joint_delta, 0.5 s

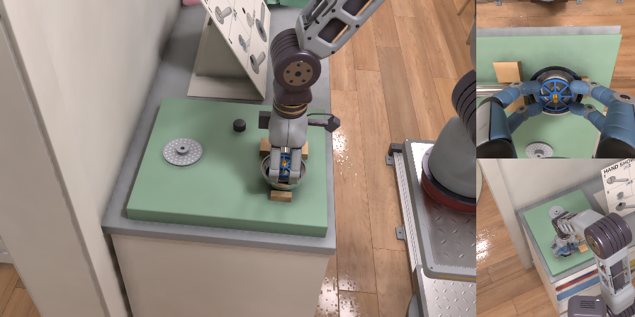R joints -9 13 134 0 33 -82, 658 55 70, -1 0 -100, -1 100 0, 40, tips 19 -28 131, 18 28 131, -18 28 131, -18 -28 131. Torso joints 391. Camera 686 746 785, 6 -70 -71, -99 -10 2

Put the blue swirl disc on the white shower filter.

R500507503500490500485t500501499i500498500m500498499r500502500
